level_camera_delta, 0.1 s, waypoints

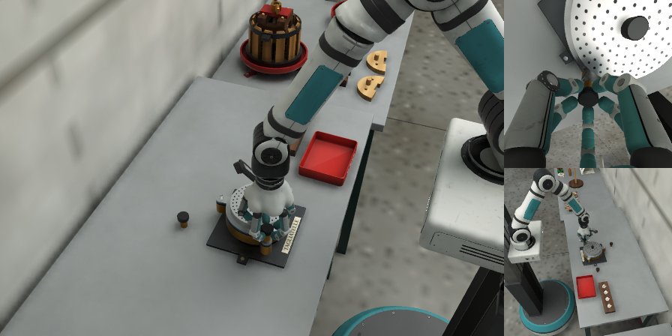R 48 894 737, 0 100 -1, 97 0 -24, 31, tips 0 -24 145, 22 -7 146, 14 19 145, -14 19 145, -22 -7 145. Base. Camera 1010, 1 69 72, 100 -2 0

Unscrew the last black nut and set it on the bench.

R500500500500560500515t500493501i507497500m504505501r496506501l493498501 B500500500
